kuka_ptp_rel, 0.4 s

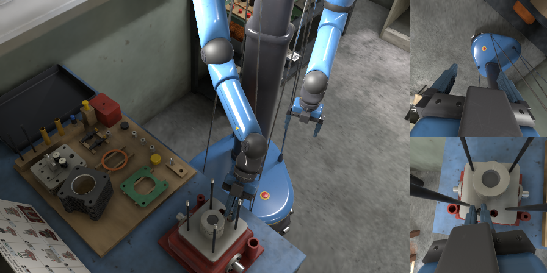R joints -40 26 53 -29 -58 59, 585 93 920, 56 -6 -83, -12 -99 -1, 13. L joints 1 -44 123 0 -79 -1, 161 217 900, 0 0 -100, 0 -100 0, 94. Torso joints 845. Base. Camera 1190 214 2040, -59 -21 -78, -35 94 2

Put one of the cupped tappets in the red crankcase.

R: PTP_REL {A1 0.07, A2 1.19, A3 -4.42, A4 -1.03, A5 2.85, A6 1.83}
R: GRIP(0.2)
L: PTP_REL {A1 -0.06, A2 0.00, A3 -0.01, A4 0.00, A5 0.00, A6 0.06}
